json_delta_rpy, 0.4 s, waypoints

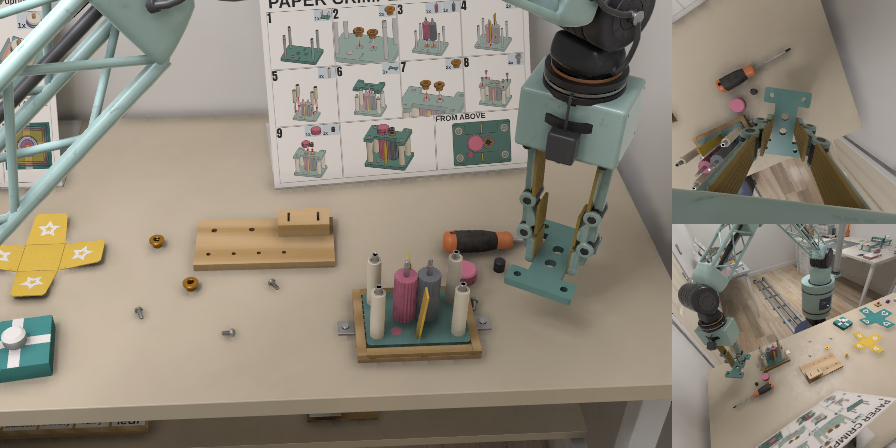R 539 -825 116, 1 -2 -100, -53 -85 1, 41. Base. Camera -322 -510 869, 77 -3 -63, -5 -100 0

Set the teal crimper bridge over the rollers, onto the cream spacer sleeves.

{"arm": {"position": {"x": -8.6, "y": 93.8, "z": 47.5}, "rotation": {"roll": 1.5, "pitch": 0.6, "yaw": -30.7}, "grip": 0.18}, "base": {"forward": -0.1, "left": 0.1, "turn_left": 0.0}}
